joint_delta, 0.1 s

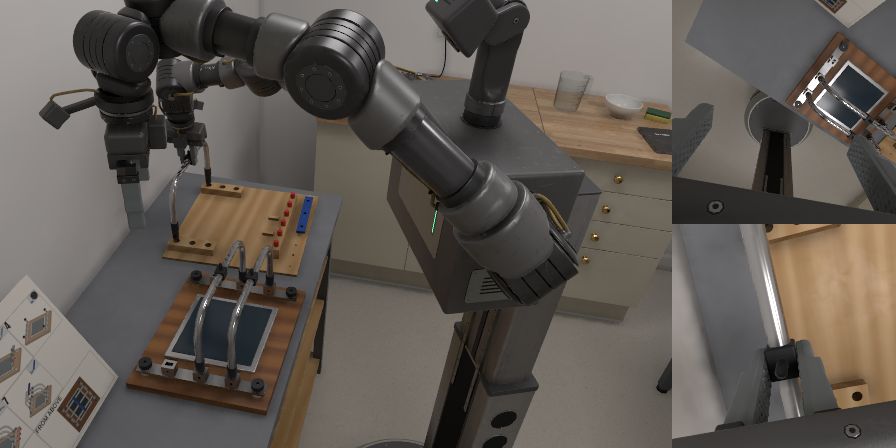R joints 90 43 -130 32 -69 21 13, 547 -678 208, -7 -20 -98, -95 32 0, 22. L joints 136 -12 -147 49 -80 76 132, 595 97 594, 0 0 -100, 0 -100 0, 110. Torso joints 921. Base. Camera 502 821 1054, -21 -79 -58, -98 21 7

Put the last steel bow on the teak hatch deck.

R561535546614446424543478 L500501503501498497499500 B500500500
